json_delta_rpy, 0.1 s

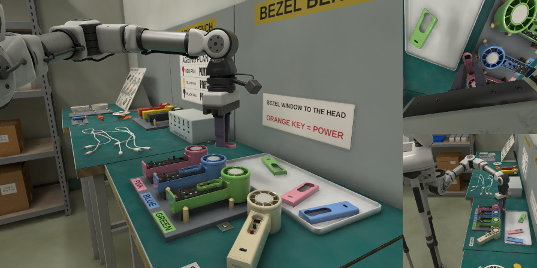R 681 -123 103, 0 0 -100, -97 -26 0, 19. Base. Camera 182 -522 290, 70 66 -26, 68 -73 -4

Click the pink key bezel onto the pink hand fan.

{"arm": {"position": {"x": -11.1, "y": 12.2, "z": 1.3}, "rotation": {"roll": 0.1, "pitch": 0.1, "yaw": 7.3}, "grip": 0.07}}
